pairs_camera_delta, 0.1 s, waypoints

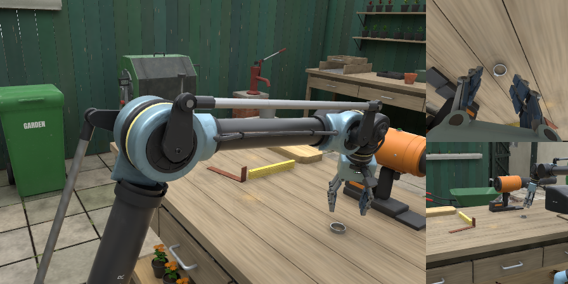R 374 171 979, 3 84 54, -98 -9 19, 70. Camera 1454, 3 -94 -33

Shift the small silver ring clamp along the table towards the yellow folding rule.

position x=-3 y=+13 z=+25 rotation rx=+0.2 ry=+0.3 rz=+0.1 grip=-1
